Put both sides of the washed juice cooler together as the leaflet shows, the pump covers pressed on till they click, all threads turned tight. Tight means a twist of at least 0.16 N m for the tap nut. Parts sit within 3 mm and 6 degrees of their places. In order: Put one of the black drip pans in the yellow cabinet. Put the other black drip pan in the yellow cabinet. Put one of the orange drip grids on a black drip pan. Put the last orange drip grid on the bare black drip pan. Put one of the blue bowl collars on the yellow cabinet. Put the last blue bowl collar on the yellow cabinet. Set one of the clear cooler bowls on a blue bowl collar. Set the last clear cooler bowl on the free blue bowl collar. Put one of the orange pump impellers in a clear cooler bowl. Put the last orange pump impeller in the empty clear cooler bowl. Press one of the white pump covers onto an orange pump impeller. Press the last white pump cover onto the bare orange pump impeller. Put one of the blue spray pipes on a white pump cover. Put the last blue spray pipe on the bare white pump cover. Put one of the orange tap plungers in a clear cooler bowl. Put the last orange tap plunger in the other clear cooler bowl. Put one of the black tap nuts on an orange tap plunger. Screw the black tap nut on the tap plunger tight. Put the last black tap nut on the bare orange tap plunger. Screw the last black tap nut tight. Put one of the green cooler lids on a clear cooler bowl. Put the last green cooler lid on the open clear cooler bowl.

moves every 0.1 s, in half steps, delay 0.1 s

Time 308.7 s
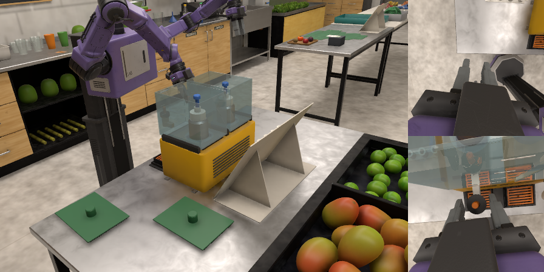C527 R486626583543587478454500411049e421528539 L548577679519596478424500435025e482567738

R499500504500412497500e459556391
R499500502498442499500
hold
R502498501
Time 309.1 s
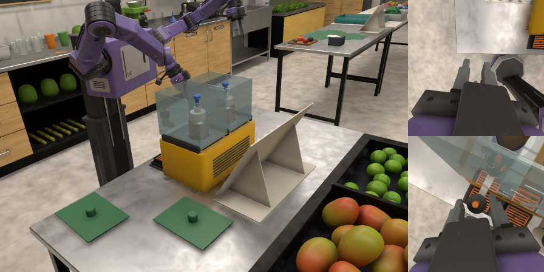C527 R486626584550587499498500400049e416535526 L548577679519596478424500435025e482567738

hold
hold
hold
R500502497500524500460
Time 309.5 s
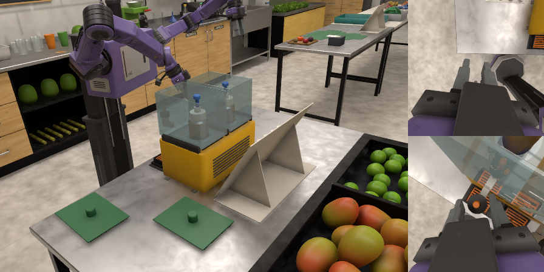C527 R486626584550587501501500400049e416535525 L548577679519596478424500435025e482567738

R500502497500552500460
R500502497500584500462e540450598
R500502497500606500500
R500502497500618500500e546454640
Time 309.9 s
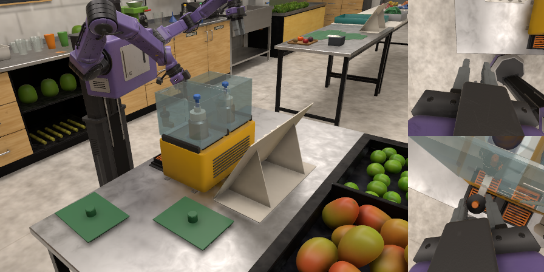C527 R486626583548587487474500404037e421529537 L548577679519596478424500435025e482567738

R498502496500626500500
R498502496498628499500e540480637
R497502497498626499500
R497502497498610499500e533506600
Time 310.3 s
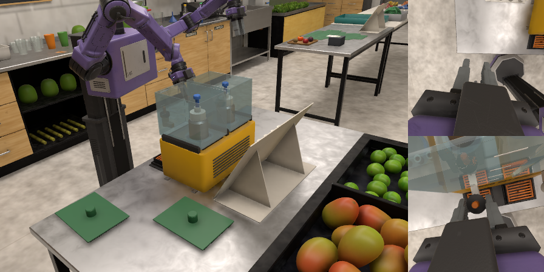C527 R486626583529587461419500441037e427524558 L548577679519596478424500435025e482567738

R497502500498588499500
R497502500500558500500
hold
hold
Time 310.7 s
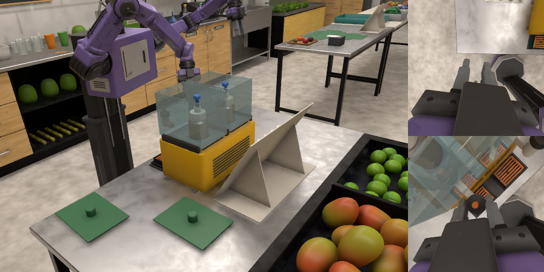C527 R485626583509587451401500483037e431525568 L548577679519596478424500435025e482567738

hold
R498502499500500500500
hold
R500502500500496500512
R501502498500476500500e496498478
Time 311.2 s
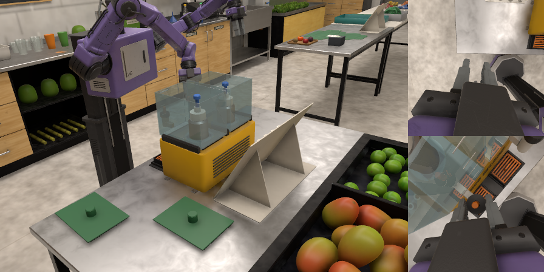C527 R485626583507587451401500486037e431525568 L548577679519596478424500435025e482567738

R501502498500450500500
R503500497500418500500e478492431
R503500500500396500500
R502498501500380500500e467504382
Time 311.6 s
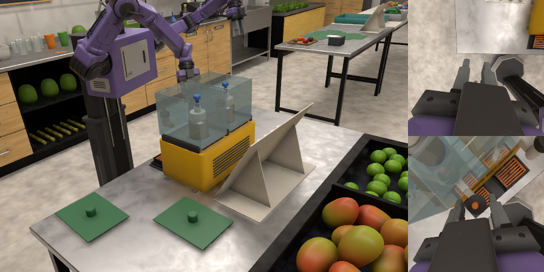C527 R486626583520587454408500460049e428524560 L548578679519596478424500435025e482567738

R502498504500374500500
R500498506503372500500e458538347
R500500506501376498500
R500500506501390498500
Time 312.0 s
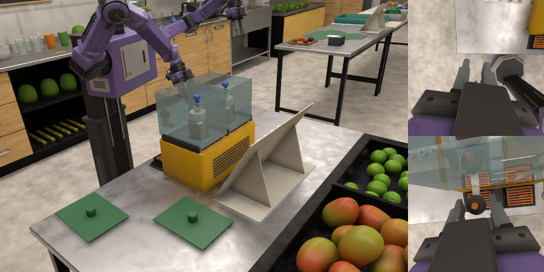C527 R486626583544587477454500411049e422528539 L548577679519596477424500435025e482567738

R500500503500410497500e460556394
R500500503498442499500
hold
R502500501500488500500
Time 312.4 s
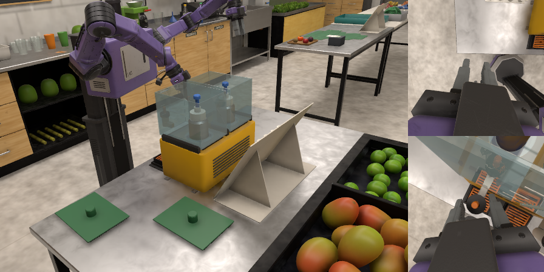C527 R486626583550587499498500400049e416535526 L548577679519596478424500435025e482567738

hold
hold
hold
R500498497500524500460
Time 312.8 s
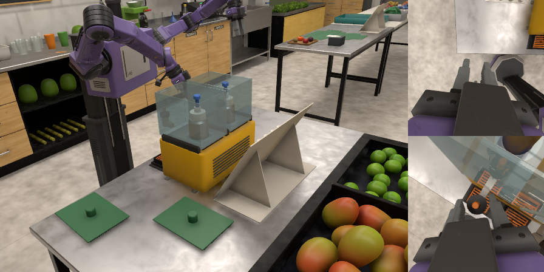C527 R486626584550587501501501400049e416536525 L548577679519596478424500435025e482567738

R498500496499552502460
R500500497499584502460e540450598
R498500496497606500490
R498500496498618499490e547452641
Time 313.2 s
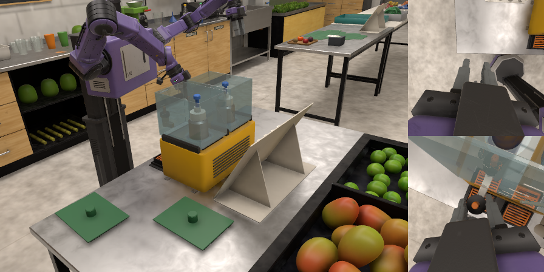C527 R486626583547587487474500404037e421529536 L548577679519596478424500435025e482567738

R497500495498626499490
R495500496498628499500e541480639
R495500496498626499500
R496500499497610500500
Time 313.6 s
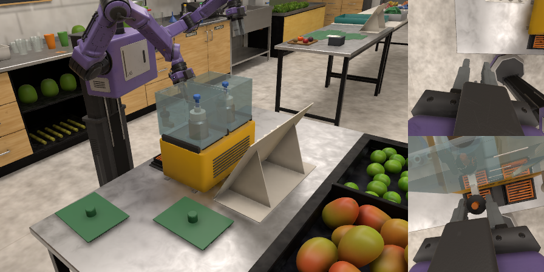C527 R486626583529587461419500441037e428524558 L548578679519596478424500435025e482567738

R496500499497588500500e525510575
R497500500498556499500
hold
hold
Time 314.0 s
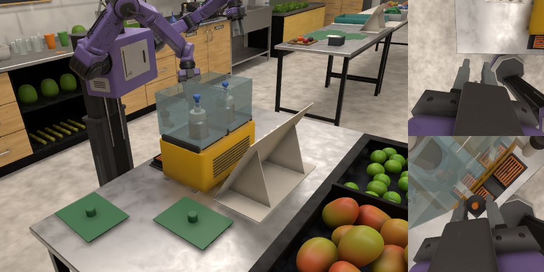C527 R485626583509587451401500483037e431526567 L548578679519596478424500435025e482567738

hold
hold
hold
R500500500500476500512
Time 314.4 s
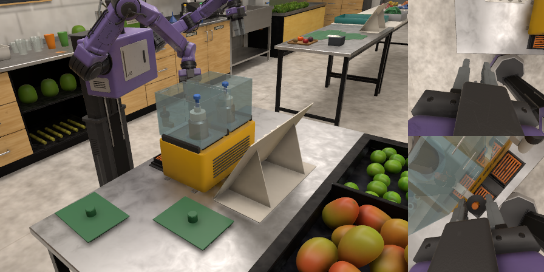C527 R485626582508587451401501486037e431526567 L548577679519596478424500435025e482567738

R500500500499450502500
R500498500499418502500e477490435
R502498501500396500500
R502500501502380501500e467506379
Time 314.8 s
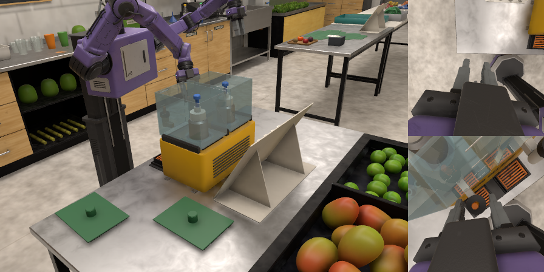C527 R486626582523587456412500453049e428524560 L548578679519596477424500435025e482567738

R502500504500374500500
R500500506500372500500e458538350
R500500506501376498500
R500500506501390498500
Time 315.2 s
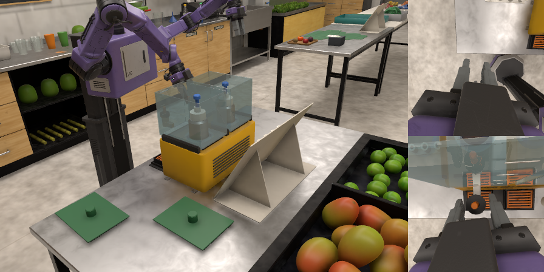C527 R486626583545587481461500408049e422528539 L548577679519596477424500435025e482567738

R500500503501412498500
R500500503500442497500
hold
hold
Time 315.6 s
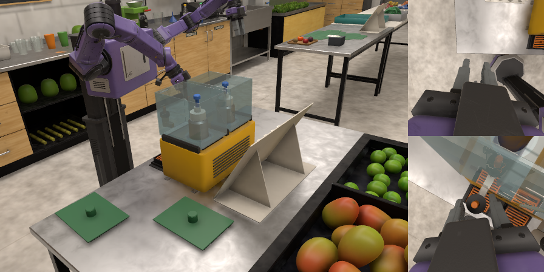C527 R486626583550587500499500400049e416535526 L548577679519596478424500435025e482567738

hold
hold
hold
R500500497500524503460e514488520
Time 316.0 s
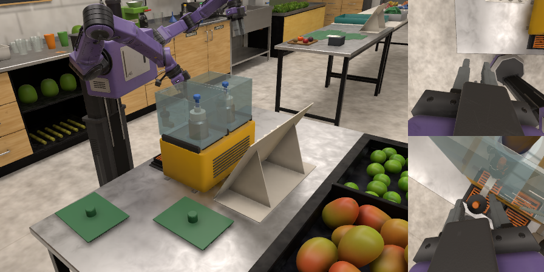C527 R486626584550587501501500400049e416535525 L548577679519596478424500435025e482567738

R500500497500550503460
R500500497500582503462
R500500497500606500500e546446624
R498500496500620500500
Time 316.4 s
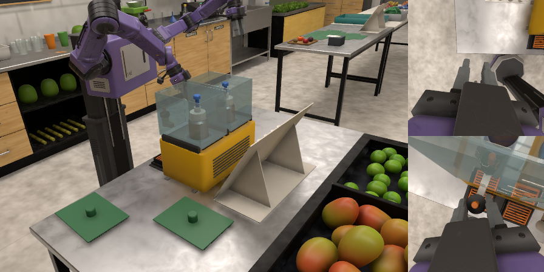C527 R486626583546587484467500406037e421529536 L548577679519596478424500435025e482567738

R498500496498626499500e543464643
R495500496498628499500
R495500496498624499500e536492624
R496500499498610499500
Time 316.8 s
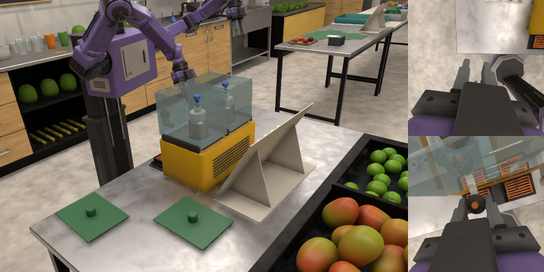C527 R486626583525587458415500448037e428525558 L548578679519596478424500435025e482567738

R496500499498588499500e525510572
R496500499498556499500
R497500500498530499500
hold
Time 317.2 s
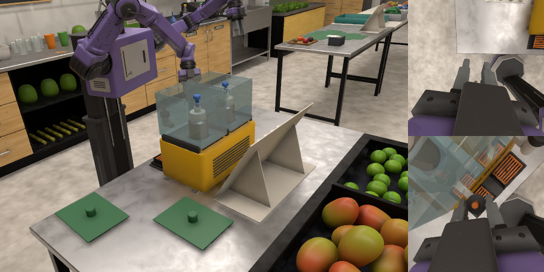C527 R485626583508587451401500484036e431526567 L548578679519596478424500435025e482567738

hold
hold
hold
R498500499500476500513
R501500498500448500500e486492461
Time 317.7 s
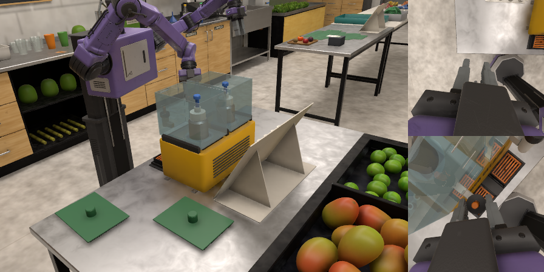C527 R485626583508587451401500484036e431526567 L548578679519596478424500435025e482567738

R501500498500416500500
R503498500502394501500e472496404
R503498503502382501500e467506382
R502498504500376500500
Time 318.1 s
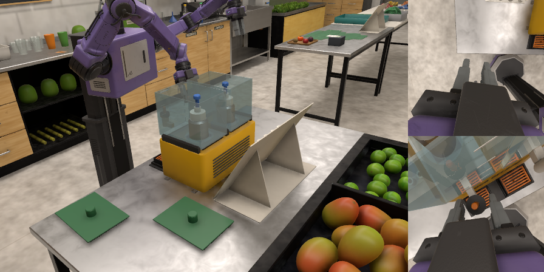C527 R486626582530587461421500439049e427525555 L548577679519596477424500435025e482567738

R500500506501374498500e458538353
R500500506501376498500
R500500506501390498500
R500500503500410497500e458556395
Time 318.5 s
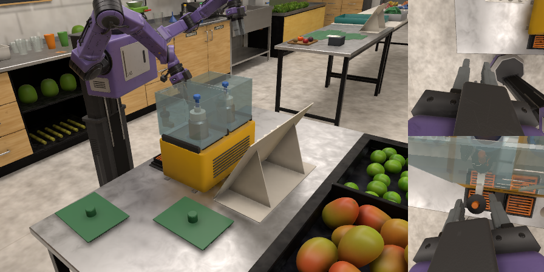C527 R486626583547587488476500403049e420531533 L548577679519596477424500435025e482567738

R499500502498442499500
hold
R502498501500488500500
hold
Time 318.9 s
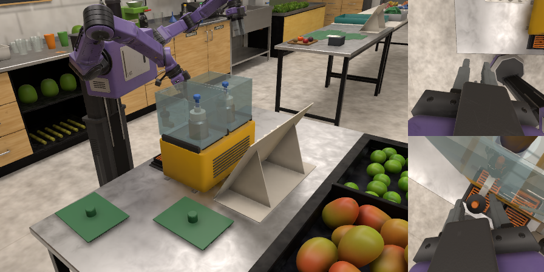C527 R486626583549587500501500400049e416536525 L548577679519596478424500435025e482567738

hold
hold
R498500499500524500460
R500502497498550499460e528468556
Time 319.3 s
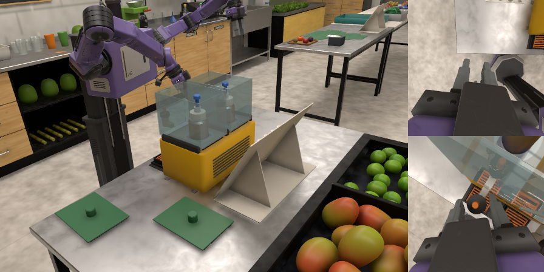C527 R486626583549587500499501400045e416536525 L548577679519596478424500435025e482567738

R500502497498582499460
R500502497498606499490
R498502496500620500490e547450644
R498502496498626499490
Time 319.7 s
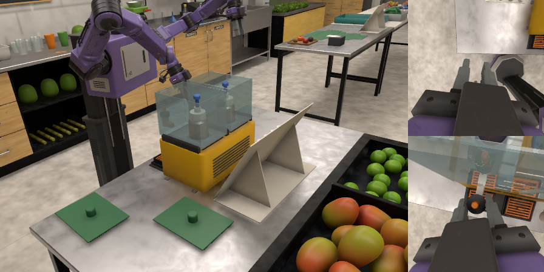C527 R486626583543587477452501412037e423527542 L548577679519596478424500435025e482567738

R497502495497628500500e540480637
R495502496497624500500
R497502497499610502500e533506597
R496502499500588500500
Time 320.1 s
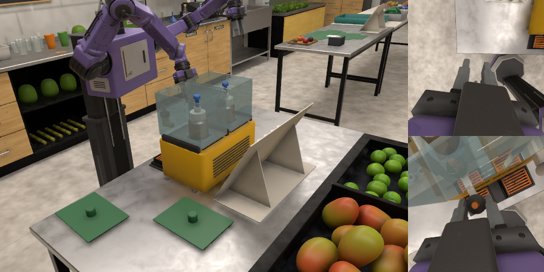C527 R486626583519587454408500461037e429525562 L548578679519596478424500435025e482567738

R496502499500558500500
hold
hold
hold
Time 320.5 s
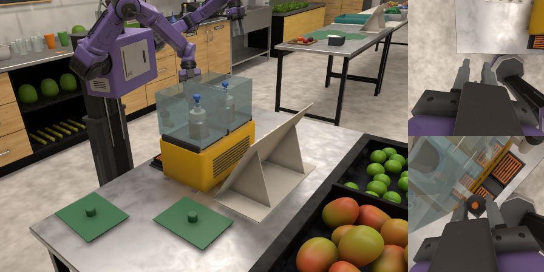C527 R485626583507587451401500486037e431526567 L548578679519596478424500435025e482567738

hold
hold
R500502500500476500512e496498480
R501500498500448500500
R503500500500416500500e481492431
